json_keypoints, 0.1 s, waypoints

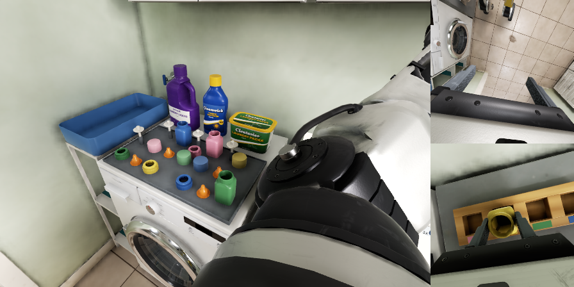R -85 -758 88, -6 -47 -88, -100 7 3, 53. L 378 140 451, 0 0 -100, 0 100 0, 110. Base. Head -63 34. Camera 79 -78 514, 37 -74 -56, -89 -45 0
{"right": {"points": [-77.7, -701.3, 193.5, -48.2, -760.6, 87.0, -121.2, -755.6, 89.1]}, "left": {"points": [377.2, 140.3, 571.1, 377.5, 205.3, 451.1, 377.6, 75.3, 451.2]}, "base": [0.0, 0.0, 0.000], "head": [-1.101, 0.600]}

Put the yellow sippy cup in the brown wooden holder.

{"right": {"points": [-61.7, -698.3, 190.0, -35.2, -754.8, 83.4, -94.3, -750.7, 83.0]}, "left": {"points": [378.6, 140.0, 570.8, 378.8, 204.9, 450.8, 378.8, 74.9, 450.8]}, "base": [-0.2, -0.1, -0.001], "head": [-1.096, 0.600]}
